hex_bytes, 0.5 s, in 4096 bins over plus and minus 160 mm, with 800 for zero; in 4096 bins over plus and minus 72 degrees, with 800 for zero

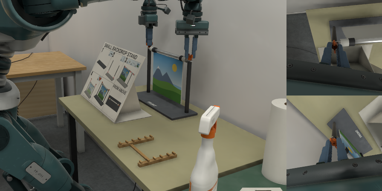R 173 232 1188, 0 100 0, -100 0 -2, 14. L 29 230 1436, 1 100 0, 21 0 -98, 14. Base. Camera 465, 1 31 95, 100 -2 0

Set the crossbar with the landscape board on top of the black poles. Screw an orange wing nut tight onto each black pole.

7FB7FD804802800E9FE7C8027FE8048017F9EA9E75800800800
